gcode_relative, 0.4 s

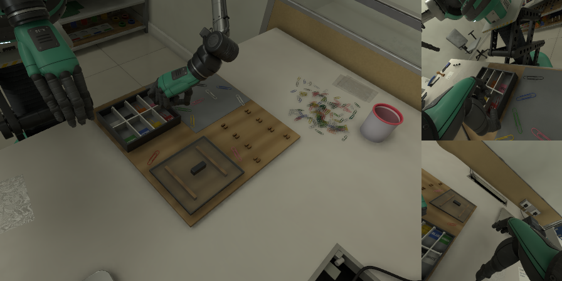R 431 9 207, 0 0 -100, 100 0 0, 96, tips 15 -12 123, 21 106 124, 4 106 125, -13 107 122, -28 104 102. L 415 247 52, -1 -4 -100, 51 86 -4, 16, tips 17 -25 106, 17 -69 108, 6 -43 73, -10 -40 63, -21 -38 57. Camera 892 -104 609, -43 49 -75, 64 76 13

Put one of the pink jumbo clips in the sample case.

T2 G91 G1 X-4.3 Y65.6 Z-10.1 A0.3 B0.1 C-37.5 S16.8
T2 M100 (ring) 0.1 0.1 1.2
T2 M100 (little) -0.2 -0.4 1.2
